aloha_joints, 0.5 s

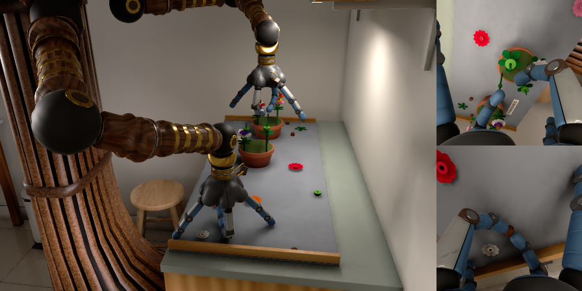R joints 66 77 -123 119 -120 70 -47, 499 -303 853, 0 0 -100, 33 -94 0, 13, tips 0 -16 163, 137 0 165, 0 16 162, -135 0 166. L joints 40 94 -104 115 -93 76 -41, 597 125 1052, 0 1 -100, -44 -90 -1, 31, tips 0 25 162, 140 0 163, 0 -26 163, -140 0 163. Torso joints 446. Base. Camera 631 -1174 1511, -15 90 -41, 99 14 -3
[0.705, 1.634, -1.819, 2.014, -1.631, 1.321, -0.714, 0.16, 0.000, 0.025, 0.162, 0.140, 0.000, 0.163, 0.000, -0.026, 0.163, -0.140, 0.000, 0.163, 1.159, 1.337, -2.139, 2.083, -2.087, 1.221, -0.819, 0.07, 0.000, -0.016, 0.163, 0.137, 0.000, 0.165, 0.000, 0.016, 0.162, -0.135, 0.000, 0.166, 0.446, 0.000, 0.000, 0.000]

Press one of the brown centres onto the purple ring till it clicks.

[0.758, 1.583, -1.891, 1.861, -1.655, 1.261, -1.219, 0.16, 0.000, 0.025, 0.162, 0.146, 0.000, 0.158, 0.000, -0.026, 0.163, -0.146, 0.000, 0.158, 1.119, 1.366, -2.090, 2.113, -2.035, 1.261, -0.795, 0.00, 0.000, -0.013, 0.161, 0.124, 0.000, 0.173, 0.000, 0.012, 0.159, -0.124, 0.000, 0.173, 0.446, 0.000, 0.000, 0.000]
